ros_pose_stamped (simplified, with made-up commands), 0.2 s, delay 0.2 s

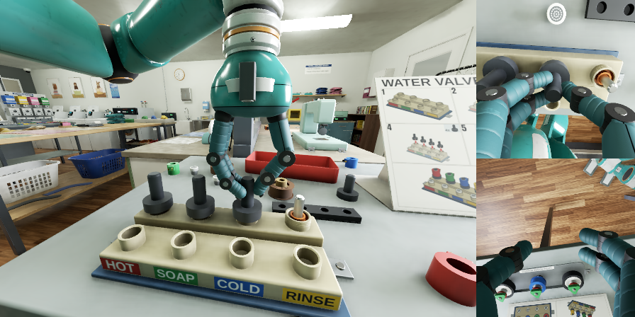R 361 -292 242, 1 0 -100, -52 86 0, 49, tips 0 -34 146, 12 33 147, -12 33 147. L 314 197 95, 0 -1 -100, 62 -78 1, 6, tips 0 13 145, 12 -11 146, -12 -10 146. Base. Camera 172 67 186, 66 70 -28, 73 -68 0
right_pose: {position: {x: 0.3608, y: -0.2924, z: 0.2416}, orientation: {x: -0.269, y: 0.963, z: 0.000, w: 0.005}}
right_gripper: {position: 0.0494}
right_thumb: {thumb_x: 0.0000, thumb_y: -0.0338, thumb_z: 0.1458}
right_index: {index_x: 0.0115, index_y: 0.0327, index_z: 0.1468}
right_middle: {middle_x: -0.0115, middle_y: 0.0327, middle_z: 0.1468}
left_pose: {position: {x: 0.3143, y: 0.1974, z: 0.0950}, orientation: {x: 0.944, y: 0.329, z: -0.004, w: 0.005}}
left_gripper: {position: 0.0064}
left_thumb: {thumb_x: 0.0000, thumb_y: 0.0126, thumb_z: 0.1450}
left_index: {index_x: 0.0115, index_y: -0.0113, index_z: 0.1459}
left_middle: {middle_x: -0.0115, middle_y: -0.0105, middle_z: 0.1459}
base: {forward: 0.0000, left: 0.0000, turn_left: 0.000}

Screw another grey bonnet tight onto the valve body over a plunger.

right_pose: {position: {x: 0.3607, y: -0.2916, z: 0.2418}, orientation: {x: -0.269, y: 0.963, z: -0.001, w: 0.005}}
right_gripper: {position: 0.0500}
right_thumb: {thumb_x: 0.0000, thumb_y: -0.0349, thumb_z: 0.1457}
right_index: {index_x: 0.0115, index_y: 0.0331, index_z: 0.1469}
right_middle: {middle_x: -0.0115, middle_y: 0.0331, middle_z: 0.1469}
left_pose: {position: {x: 0.3140, y: 0.1997, z: 0.0949}, orientation: {x: 0.994, y: -0.106, z: 0.000, w: 0.003}}
left_gripper: {position: 0.0000}
left_thumb: {thumb_x: 0.0000, thumb_y: -0.0008, thumb_z: 0.1389}
left_index: {index_x: 0.0115, index_y: -0.0018, index_z: 0.1420}
left_middle: {middle_x: -0.0115, middle_y: -0.0029, middle_z: 0.1427}
base: {forward: 0.0001, left: -0.0001, turn_left: 0.000}
